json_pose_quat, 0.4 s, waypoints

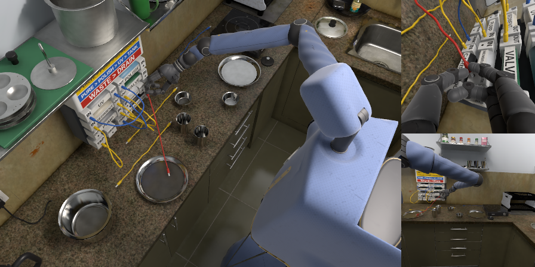R 925 -238 199, 45 75 -49, 48 26 84, 0, tips 0 -10 173, 15 9 175, -15 -21 123. Base. Camera 107 567 1502, 30 -47 -83, -84 -54 0
{"arm": {"position": [0.925, -0.238, 0.199], "rotation": [0.065, 0.346, 0.792, 0.499], "gripper": 0.000, "thumb": [0.000, -0.010, 0.173], "index": [0.015, 0.009, 0.175], "middle": [-0.015, -0.021, 0.123]}, "base": [0.000, 0.000, 0.000]}

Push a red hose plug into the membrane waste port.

{"arm": {"position": [0.917, -0.239, 0.199], "rotation": [0.058, 0.344, 0.792, 0.501], "thumb": [0.000, -0.022, 0.170], "index": [0.015, -0.005, 0.169], "middle": [-0.015, -0.026, 0.118]}}
